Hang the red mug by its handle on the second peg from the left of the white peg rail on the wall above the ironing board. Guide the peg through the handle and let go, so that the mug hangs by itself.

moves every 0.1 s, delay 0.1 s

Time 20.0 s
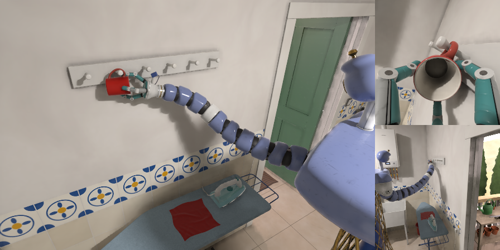C528 R429575480409474467463512592072t500456646i538522646m463522646e546630486

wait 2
Rt500527492i468479487m530479488
Rt500510498i489492498m511492498
Rt500499500i501500500m499500500
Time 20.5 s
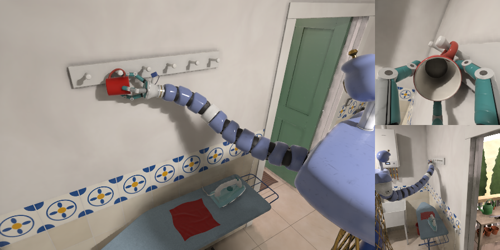C528 R429575480409473467463512592073t500455646i539522646m462522646e546630486

Rt500497500i503501500m498502500
Rt500496500i504502500m496503500
Rt500488500i510506500m489507500
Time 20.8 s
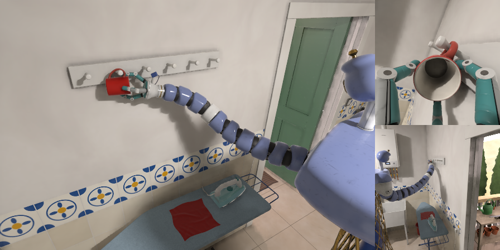C528 R429575480409473467463512592078t500453646i541523646m460523646e546630486

Rt500490500i510506500m488507500
Rt500494500i506504500m493504500
